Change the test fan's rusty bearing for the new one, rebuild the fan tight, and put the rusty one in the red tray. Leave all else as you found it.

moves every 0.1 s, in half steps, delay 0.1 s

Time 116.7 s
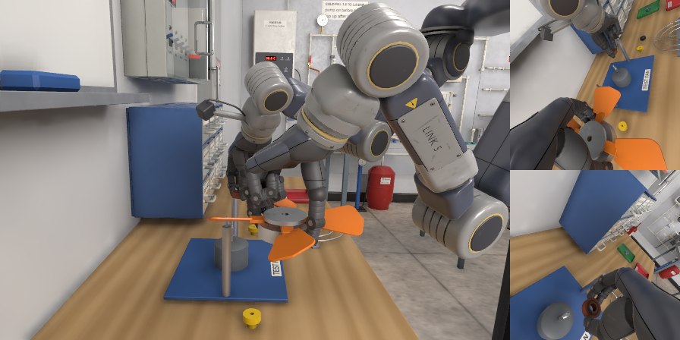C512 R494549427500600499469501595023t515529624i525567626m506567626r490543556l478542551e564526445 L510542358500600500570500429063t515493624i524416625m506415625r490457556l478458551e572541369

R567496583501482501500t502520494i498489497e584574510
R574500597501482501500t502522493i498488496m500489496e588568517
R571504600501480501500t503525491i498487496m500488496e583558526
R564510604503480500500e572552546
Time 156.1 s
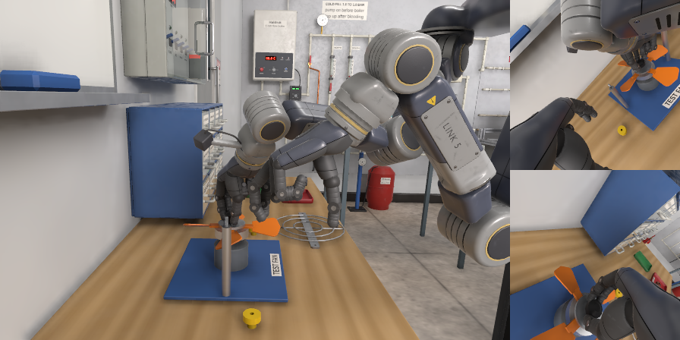C512 R488562422500600500470500596019t515530624i524563625m506566625r490543556l478542551e568518430 L515542368500600500596500473084t515503624i524403626m507404625r490460566l479461559e586548376

R503496506500532500500t500502500i500499500m500499500
R503498506500494500500t500499500i500502500m500501500
R503498503500454500500t500499500i500503500m500503500
R504500501500428500500t500498499i500504500m500504500
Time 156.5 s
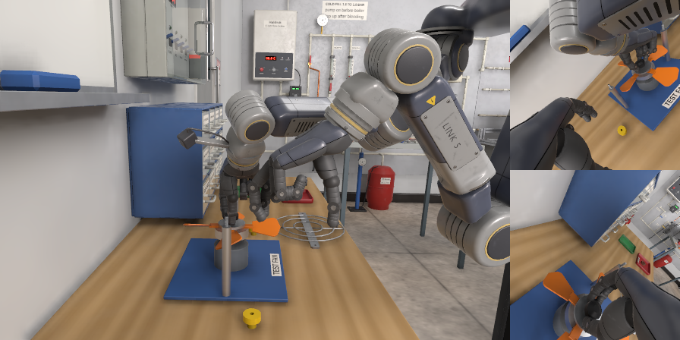C512 R488561422500600500470500595024t516527624i524565625m506567625r490543556l478542551e568518430 L515542369500600500596500473084t515503624i524403626m507404625r490460566l479461559e586548376

R504500501500410500500t499498499i500504500
R504500501500394500500
R503500500499386501500t500498500i500502500r500499502l500499501
R503500500499384501500i500502500m500501500r500498504l500498504e543554551
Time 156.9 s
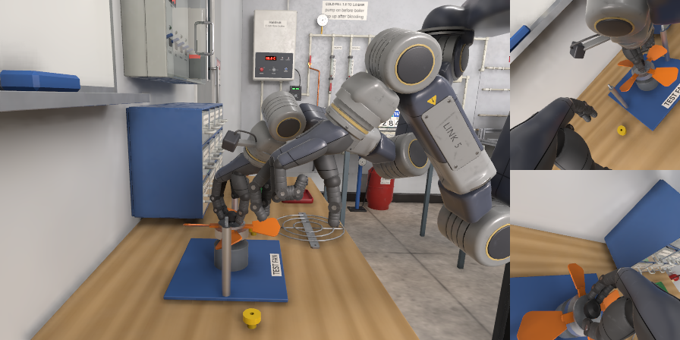C512 R489562422501600500413501550030t515525624i524569625m506570625r490543556l478542551e581535439 L515542369500600500596500473084t515503624i524403626m507404625r490460566l479461559e586548376

R503498503499386501500r500497505l500499503
R503498503499388501500r500499506l501499505
R503498503499390501500
R501498501499390501500t500499501r500500503l500500503
